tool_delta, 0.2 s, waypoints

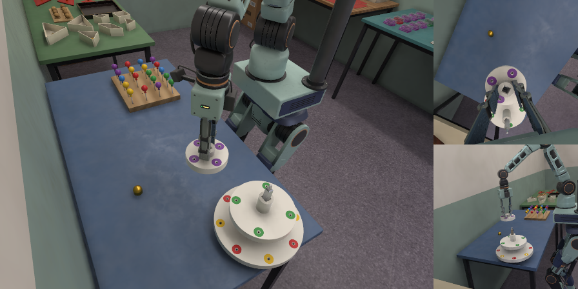R 9 455 455, -1 100 0, 23 0 97, 36. Base. Camera 701, 5 70 71, 100 -7 0

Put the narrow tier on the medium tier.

R449487485500499505491 B500500500
